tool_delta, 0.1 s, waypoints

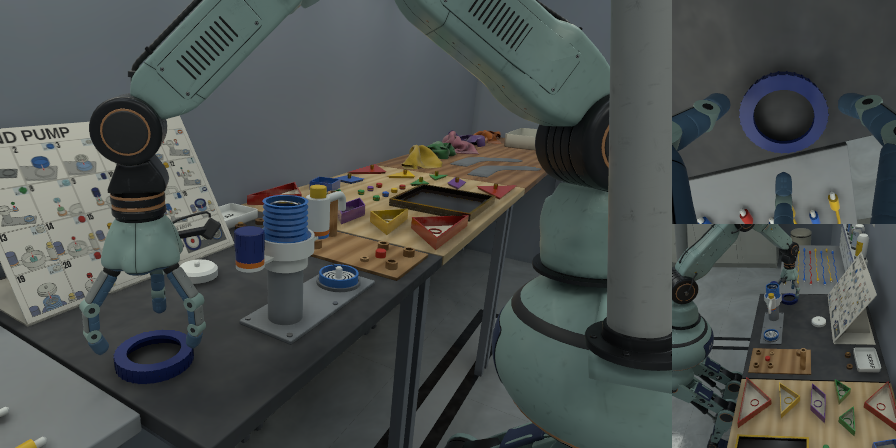R -224 325 539, 0 100 0, 18 0 -98, 105, tips 0 -61 147, 53 30 147, -53 30 147. Base. Camera 376, 1 31 95, 100 -4 0

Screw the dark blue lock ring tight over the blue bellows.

R500500504500500500501t500499500i501501500m499501500 B500500500
